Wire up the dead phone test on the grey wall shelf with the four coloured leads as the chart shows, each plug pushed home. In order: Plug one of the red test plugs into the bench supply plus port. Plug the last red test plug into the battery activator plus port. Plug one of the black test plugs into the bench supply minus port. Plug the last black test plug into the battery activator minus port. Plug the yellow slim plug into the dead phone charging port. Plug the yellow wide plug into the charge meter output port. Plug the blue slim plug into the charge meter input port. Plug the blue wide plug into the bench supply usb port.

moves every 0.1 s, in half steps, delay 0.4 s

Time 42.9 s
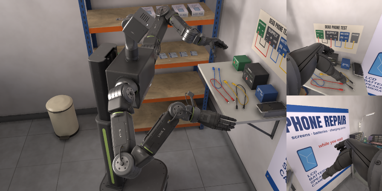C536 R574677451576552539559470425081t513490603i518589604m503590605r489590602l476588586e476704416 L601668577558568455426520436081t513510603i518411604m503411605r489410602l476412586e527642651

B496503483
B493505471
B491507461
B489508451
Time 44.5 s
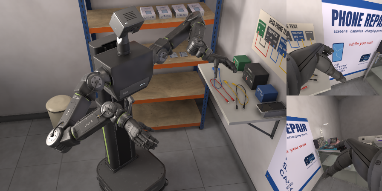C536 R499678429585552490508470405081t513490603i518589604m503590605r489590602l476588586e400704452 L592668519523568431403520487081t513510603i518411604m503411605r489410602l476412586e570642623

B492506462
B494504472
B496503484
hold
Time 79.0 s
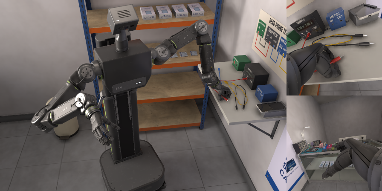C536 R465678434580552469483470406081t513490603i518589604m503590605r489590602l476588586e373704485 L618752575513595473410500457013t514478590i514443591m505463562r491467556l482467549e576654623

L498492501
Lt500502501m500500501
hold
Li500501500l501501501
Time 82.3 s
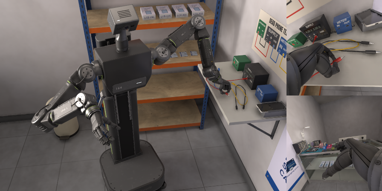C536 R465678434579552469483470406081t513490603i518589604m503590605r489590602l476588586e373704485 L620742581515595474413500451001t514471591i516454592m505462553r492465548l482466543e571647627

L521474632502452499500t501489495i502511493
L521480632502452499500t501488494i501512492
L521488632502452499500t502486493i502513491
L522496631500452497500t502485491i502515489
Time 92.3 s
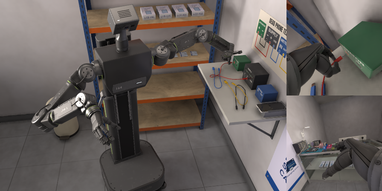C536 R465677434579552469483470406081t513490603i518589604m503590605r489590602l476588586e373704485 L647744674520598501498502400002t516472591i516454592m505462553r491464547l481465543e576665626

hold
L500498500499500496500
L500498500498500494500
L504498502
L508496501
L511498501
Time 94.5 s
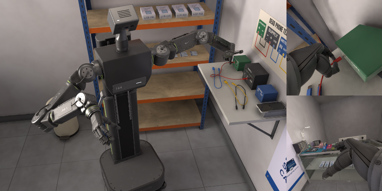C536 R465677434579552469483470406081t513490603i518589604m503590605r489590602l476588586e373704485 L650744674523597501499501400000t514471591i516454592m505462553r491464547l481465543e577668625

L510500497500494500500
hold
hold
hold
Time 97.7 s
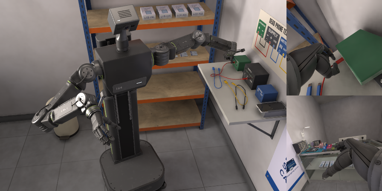C536 R465677434579552469483470406081t513490603i518589604m503590605r489590602l476588586e373704485 L651741674524597502506501400006t513474590i515449592m505462553r491464547l481465543e572672631

Lm500500503r500501503l500500501
hold
Ll500500501
Lr500499501
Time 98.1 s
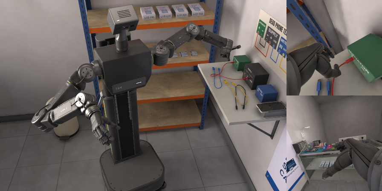C536 R465677434579552469483470406081t513490603i518589604m503590605r489590602l476588586e373704485 L644735673529596503510500401013t514478590i514442592m505463559r491466552l482466548e565664637

L497498492500504497500
L495496478503510495500
L493492462508518491500
L489490445511526488500
L488488430514532486500
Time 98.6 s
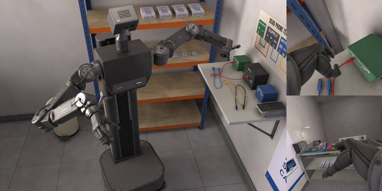C536 R465677434579552469483470406081t513490603i518589604m503590605r489590602l476588586e373704485 L644735673529596503511500401013t514478590i514442592m505463562r491466555l481466549e564664637

L488488420515536483500
L487488416516538482500
L485488414516538482500
L487488413516538482500e476496514
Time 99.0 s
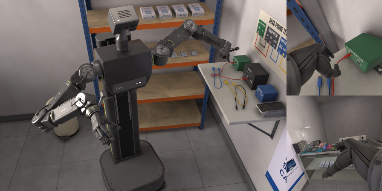C536 R465677434579552469483470406081t513490603i518589604m503590605r489590602l476588586e373704485 L643734666535594504499505400013t514478590i514442592m505463562r492466555l481466549e561660639

L487488413515538483500e476498514
L487490413515540483500
L487490416516540482500
L487490416516540482500
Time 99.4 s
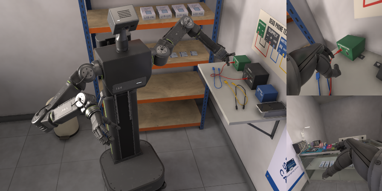C536 R465677434579552469483470406081t513490603i518589604m503590605r489590602l476588586e373704485 L641732652545589505478516404013t514478590i514442592m505463562r492466555l481466549e556655641

L487488416516540482500
L487490416515540483500
L489490412514540486500
L487494410512542493500
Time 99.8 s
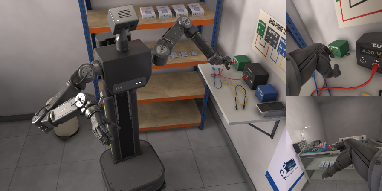C536 R465677434579552469483470406081t513490603i518589604m503590605r489590602l476588586e373704485 L639730637555583502459529413013t514478590i514442592m505463562r492466555l481466549e553655643

L489496409510544500500
L490500411507544509500
L491504415505542516500
L492508419503540520500
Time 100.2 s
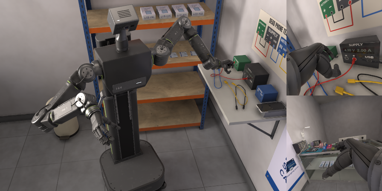C536 R465677434579552469483470406081t513490603i518589604m503590605r489590602l476588586e373704485 L637728621562578495443541429013t514478590i514442592m505463562r492466555l481466549e553656644

L493508421502540524500
L493508421503538526500
L493508421503538526500e531470468
L494510423503538526500
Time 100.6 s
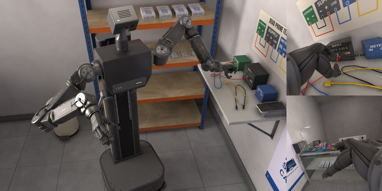C536 R465677434579552469483470406081t513490603i518589604m503590605r489590602l476588586e373704485 L636728606555582484425540447013t514478590i514442592m505463562r492466555l481466549e555654642

L494510423501538527500
L493510421501538527500
L493508421502538524500
L493510421502538524500
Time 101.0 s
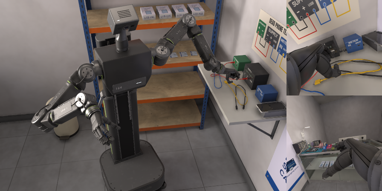C536 R465678434579552469483470406081t513490603i518589604m503590605r489590602l476588586e373704485 L634731591537590475410528467013t514478590i514442592m505463562r492466555l481466549e559650638

L495512420502538524500
L493518421502536522500
L493530424502534516500
L493534434500528510500
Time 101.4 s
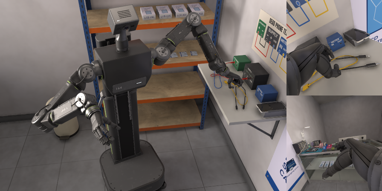C536 R465678434579552469483470406081t513490603i518589604m503590605r489590602l476588586e373704485 L633733577516594471402514489013t514478590i514442592m505463562r492466555l481466549e565646631

L495530453500520503500
L495520471498512501500
hold
hold
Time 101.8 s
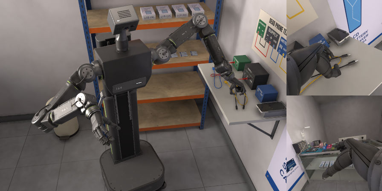C536 R465678434579552469483470406081t513490603i518589604m503590605r489590602l476588586e373704485 L631737563498596471401501511013t514478590i514442592m505463562r492466555l481466549e573643622

hold
hold
L498516491t500498501i500502500l501501501
L498534484t500496499i500505498m500500499
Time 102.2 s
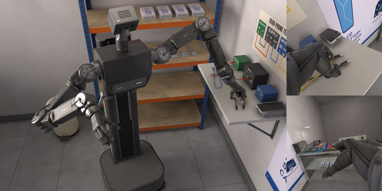C536 R465677434579552469483470406081t513490603i518589604m503590605r489590602l476588586e373704485 L631741558495595471402500518013t514478590i514442592m505463562r492466555l481466549e577647618

L497546480502500499500t500498500i500502499m500501500
L498548484502500499500t501496498i501505498m500500499r500500499
L497542490t500501501i500499501m500500501r500501500
L496532495
L497518500
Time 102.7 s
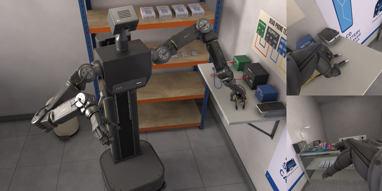C536 R465678434579552469483470406081t513490603i518589604m503590605r489590602l476588586e373704485 L630744556495595471402500518009t514476590i515445591m505463562r492466556l482467550e578650618

Lt500501500
Lr500499500
hold
hold
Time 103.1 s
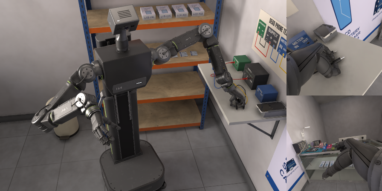C536 R465678434579552469484470406081t513490603i518589604m503590605r489590602l476588586e373704485 L630751555495596471402500518009t514476591i515445592m505463563r492467556l482467550e581656617

Lt500495500i500505500
hold
Li500505500
Li501505500
Li501505500
Lt500499500i500501500
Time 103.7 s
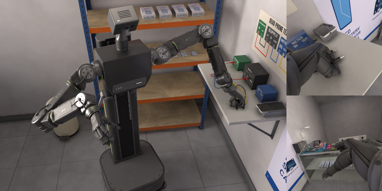C536 R465678434579552469483470406081t513490603i518589604m503590605r489590602l476588586e373704485 L630752555495596471402500518007t514475590i515447592m505463563r492466556l482467550e581657616

Lt500501499i500502498m500500499
Lt501498498i501504497m500500498r500500498l500500498
Lt501496497i501506496m500500497
Lt501495497r500500497l501500498
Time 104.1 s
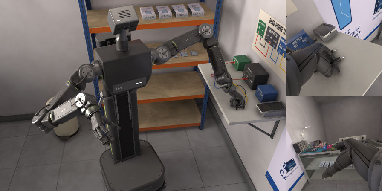C536 R465678434579552469483470406081t513490603i518589604m503590605r489590602l476588586e373704485 L630752555495596471402500518002t514472591i516452592m505463563r492466556l482467550e581657616

Lt501493497i501506498m500500497l501500498
Lr500500498
Lt501494498m500500497r500500498l500500498
Lr500500498l500500498
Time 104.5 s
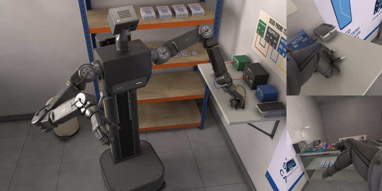C536 R465678434579552469483470406081t513490603i518589604m503590605r489590602l476588586e373704485 L630752555495596471402500518002t515472590i516453591m506463560r492466554l482467548e581657616

Lm500500497r500500498
hold
L498496501t501492497i501507496m500500498r500500498l500499498
L498482501t501491496i501508495m500500498r500500498
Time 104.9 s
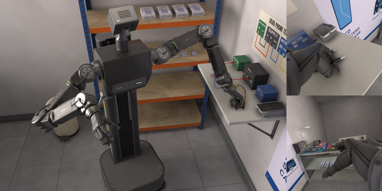C536 R465678434579552469483470406081t513490603i518589604m503590605r489590602l476588586e373704485 L630752555495596471402500518001t515472590i516453591m506463557r492466552l482467546e581657616

L498464501t501490496
L499450511500492500500t501490495i502510495m500499498r500499499l500499499
L500444523500484500500r500499499
L503452539499472498500
L504464550499464498500
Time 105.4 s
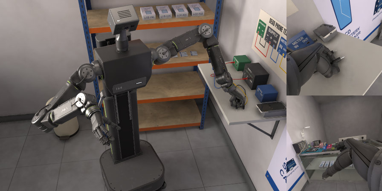C536 R465678434579552469483470406081t513490603i518589604m503590605r489590602l476588586e373704485 L630751555495596471402500518000t515471590i516454591m506463554r492466549l482466544e581657617

L505474560499458498500
L506478562498456501500r499499499
L506478565500454500500e483476511
L506478562500454500500e485476507
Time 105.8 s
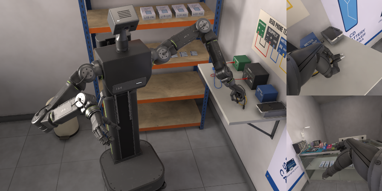C536 R465678434579552469483470406081t513490603i518589604m503590605r489590602l476588586e373704485 L631742559499596471400501507001t515471590i516454592m506462553r492465548l482465543e578650619

L506478562499454498500
L506478562499454498500
L504478563499454498500
L504482563500454500500
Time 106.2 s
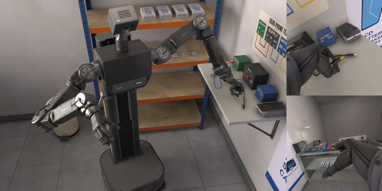C536 R465677434579552469483470406081t513490603i518589604m503590605r489590602l476588586e373704485 L633738569507595471402501480001t515471590i516454592m506462553r491465547l482465543e574646622

L507486563500454500500
L507490563500456500500
L507494563500456500500
L506498562500454500500
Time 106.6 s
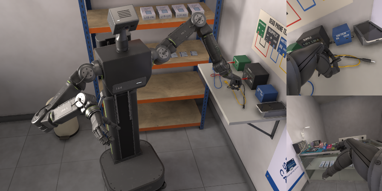C536 R465678434579552469483470406081t513490603i518589604m503590605r489590602l476588586e373704485 L634735580515595473411501454001t515471590i516454592m506462553r491465547l482465543e571643624

L506502562500454497500
L506504562500454497500
L506506562500454500500
L506506562500454500500
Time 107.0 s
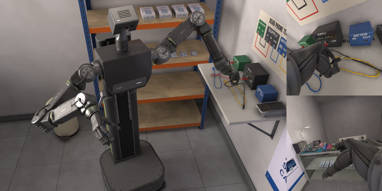C536 R465678434579552469483470406081t513490603i518589604m503590605r489590602l476588586e373704485 L636733591522595477427501432001t515471590i516454592m506462553r491465547l482465543e570641625

L507508561500454500500
L507508561500454500500
L507508561499454498500
L506506562499454498500
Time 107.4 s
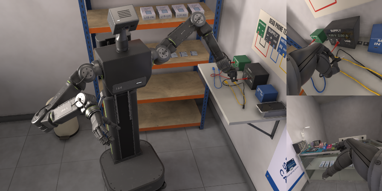C536 R465678434579552469483470406081t513490603i518589604m503590605r489590602l476588586e373704485 L638734602528595484448501414001t515471590i516454592m506462553r491465547l482465543e570642625

L506506562502454499500
L506506559500456500500
L505506555500460500500
L505506547499466498500
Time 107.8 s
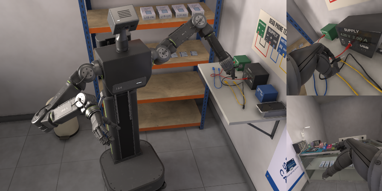C536 R465678434579552469484470406081t513490603i518589604m503590605r489590602l476588586e373704485 L639736613532595491474500404001t515471590i516454592m506462553r491465547l482465543e572644624

L503504536502474499500
L502500524502482499500
L500500513500490500500
L498498507500494500500
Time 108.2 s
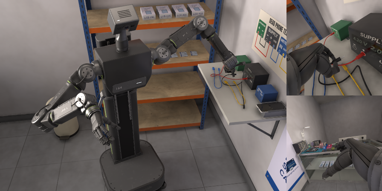C536 R465678434579552469484470406081t513490603i518589604m503590605r489590602l476588586e373704485 L641737623533595499499500400001t515471590i516454592m506462553r491465547l482465543e574647623

hold
L498498501
hold
hold
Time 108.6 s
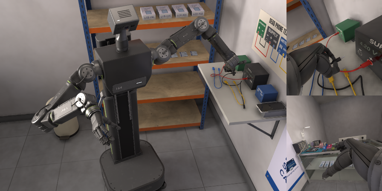C536 R465678434579552469483470406081t513490603i518589604m503590605r489590602l476588586e373704485 L642738627533594503510500400001t515471590i516454592m506462553r491465547l482465543e575649622

hold
hold
hold
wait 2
L502504503494502499500
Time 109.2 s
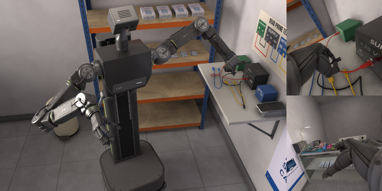C536 R465678434579552469483470406081t513490603i518589604m503590605r489590602l476588586e373704485 L642738627533594504511500401001t515471590i516454592m506462553r491465547l482465543e575649622

L507512505486504498500
L512520506476504499500
L518526506470506498500
L525526506469506499500
L532524508473506498500
L533516507482504499500
